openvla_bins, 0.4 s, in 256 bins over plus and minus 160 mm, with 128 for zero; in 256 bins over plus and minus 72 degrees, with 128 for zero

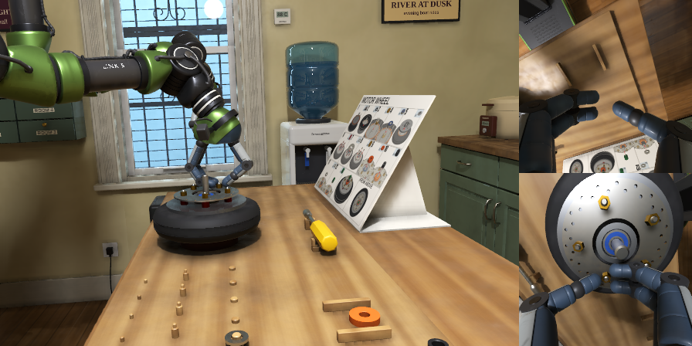R -77 28 838, 3 98 17, -99 0 16, 9, tips 0 -14 130, 12 13 130, -12 13 131. L -134 -91 1155, 4 98 18, 42 -18 89, 16, tips 0 17 129, 12 -16 131, -12 -16 131. Base. Camera 284, -4 -98 -18

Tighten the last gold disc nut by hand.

129 127 128 128 117 125 19 128 128 128 128 127 128 128 128 128 128 128 128 128 128 128 33 128 128 128 128 128 128 128 128 128 128 128 128
